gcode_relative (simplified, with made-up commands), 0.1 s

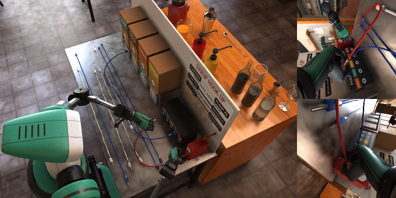R 641 -154 850, 84 -10 -53, 1 98 -18, 1, tips 21 35 107, 19 55 109, 7 45 62, -10 43 56, -22 42 51. L 543 72 946, 75 14 -65, -19 98 -1, 2, tips 17 -35 106, 18 -59 108, 7 -45 62, -10 -43 56, -22 -42 50. Base. Camera 250 -526 2192, 23 51 -83, 91 -42 0

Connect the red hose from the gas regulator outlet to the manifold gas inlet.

T1 G91 G1 X-0.6 Y0.0 Z0.0 A0.0 B0.0 C0.0 S0.0
T1 M100 (thumb) -1.8 -10.2 5.8
T1 M100 (index) -2.6 11.1 6.2
T1 M100 (middle) 0.0 -1.0 3.5
T1 M100 (ring) 0.1 -1.2 3.1
T1 M100 (little) 0.0 -1.0 2.2
T2 G91 G1 X1.4 Y-9.3 Z-0.3 A1.4 B0.2 C-1.0 S0.0
